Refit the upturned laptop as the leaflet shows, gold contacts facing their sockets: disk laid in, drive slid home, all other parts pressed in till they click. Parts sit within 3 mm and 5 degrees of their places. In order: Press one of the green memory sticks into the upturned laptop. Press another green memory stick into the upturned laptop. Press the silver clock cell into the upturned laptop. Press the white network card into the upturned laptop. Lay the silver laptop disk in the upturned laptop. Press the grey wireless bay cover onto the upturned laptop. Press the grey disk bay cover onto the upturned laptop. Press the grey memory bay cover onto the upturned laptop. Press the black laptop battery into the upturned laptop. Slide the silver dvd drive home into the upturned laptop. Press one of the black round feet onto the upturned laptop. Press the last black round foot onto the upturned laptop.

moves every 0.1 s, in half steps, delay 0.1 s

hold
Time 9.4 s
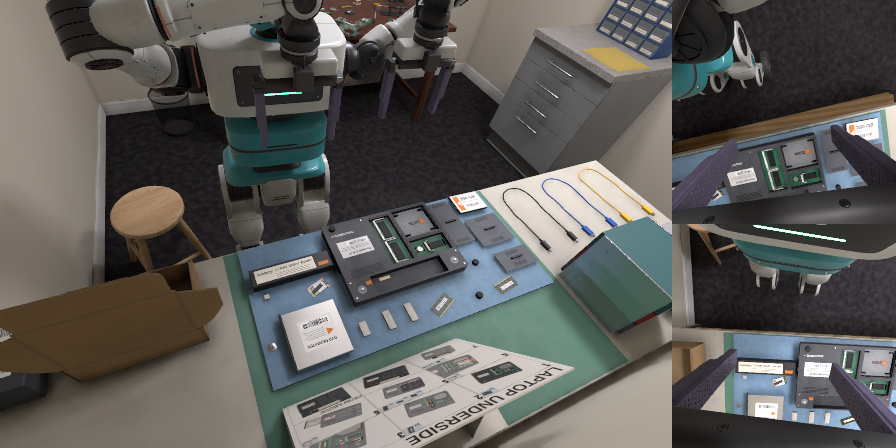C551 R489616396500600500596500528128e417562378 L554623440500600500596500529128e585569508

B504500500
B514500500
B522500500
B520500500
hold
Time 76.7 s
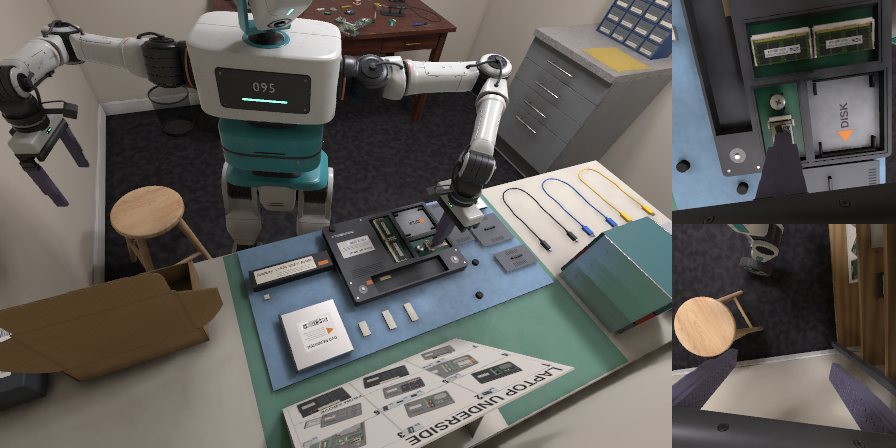C551 R348670404500600500510500400128e336616477 L585686387501600500462500593000e605603457

hold
hold
L498508499
L500512500
L500516500
L500520500
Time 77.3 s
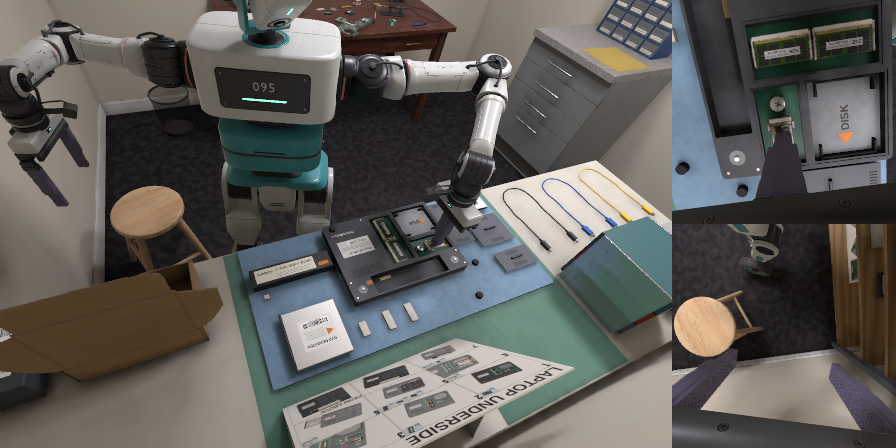C551 R348670404500600499510499400128e336616477 L585687387500600499462501593000e605603457

hold
hold
L500506500
L500494500
L500490500
hold
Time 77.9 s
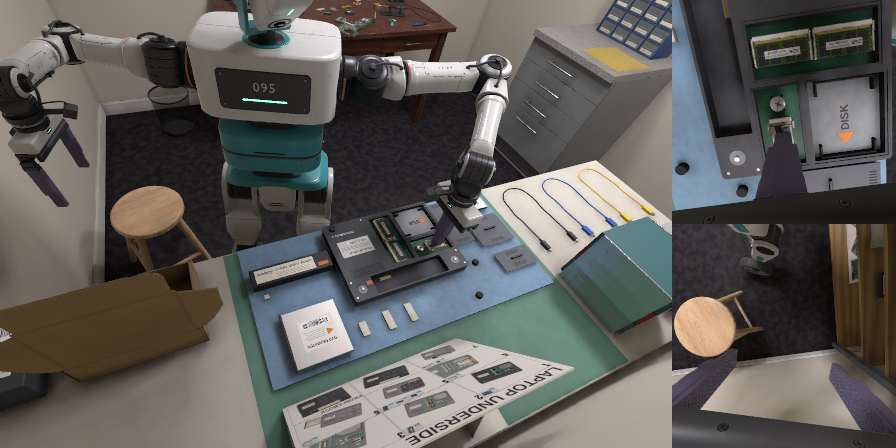C551 R348670404500600500510500400128e336616477 L585686387500600500462500593000e605603457

hold
hold
L500482500
L493462503
L474452517
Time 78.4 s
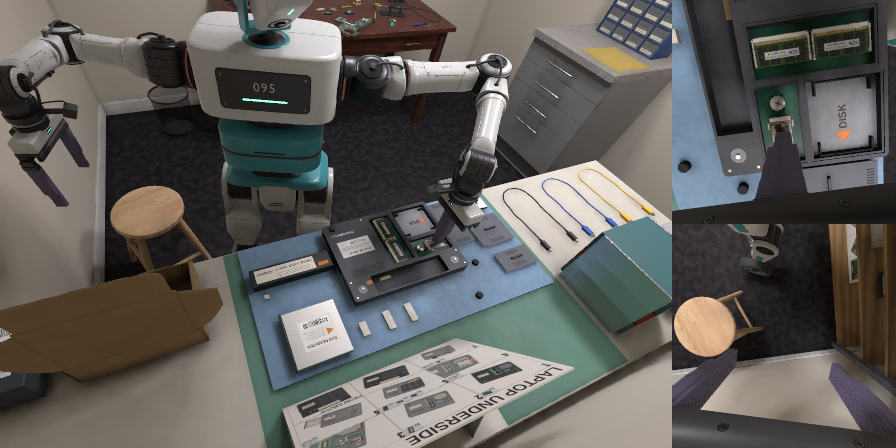C551 R348669403500600500510500400128e336616477 L585684387500600500462500593000e605602458

L457452530
L458464528
L470482519
L485494510
hold
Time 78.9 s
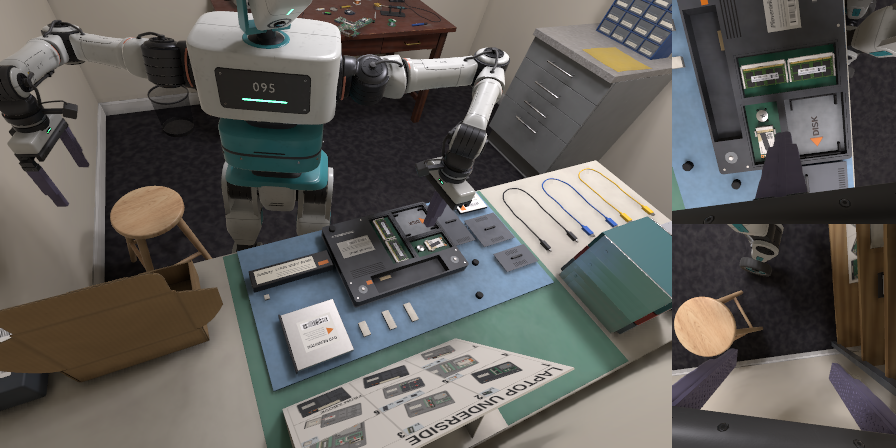C551 R348670404500600500510500400128e336616477 L576673393500600499462501593000e604601462

hold
hold
B500500504
B500500517
L501500503 B500500535
R501500498 B500500550
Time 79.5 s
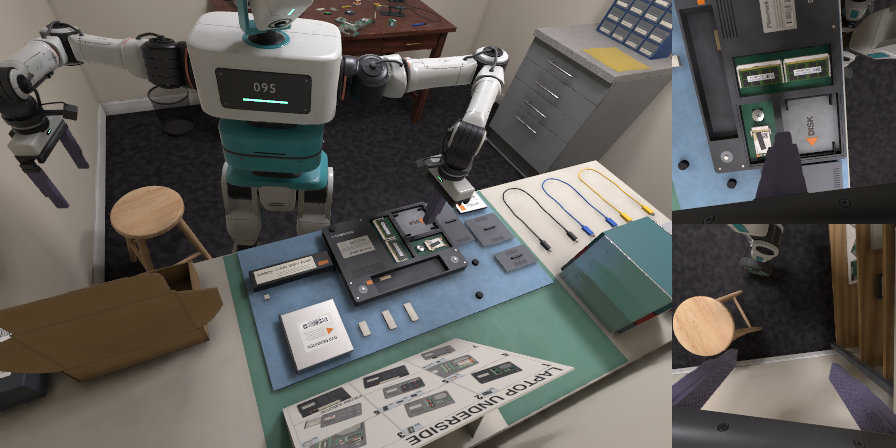C551 R349670401500600500512500401128e335616474 L577673395500600500460500592000e604601465

B500500558
R501500498 B500500560
B500500555
B500500544
B500500528
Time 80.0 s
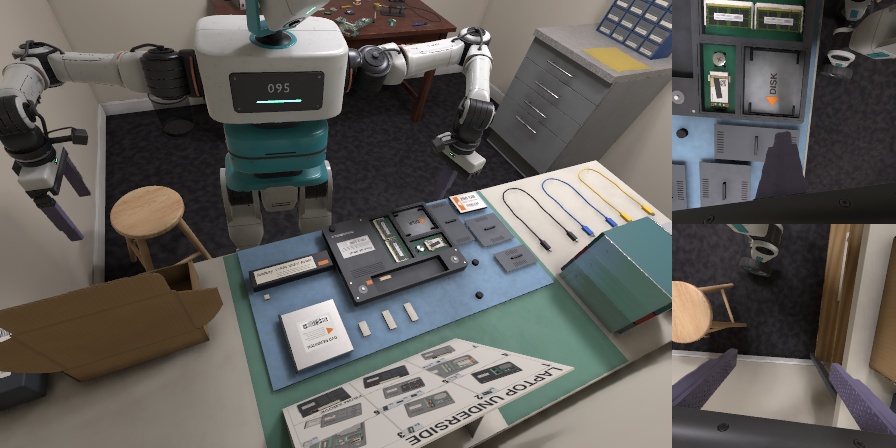C551 R365670377500600500532500405128e336616445 L588673420500600500442500581000e600600494

R499500501 B500500511
R497500503 L499500499
hold
hold
hold
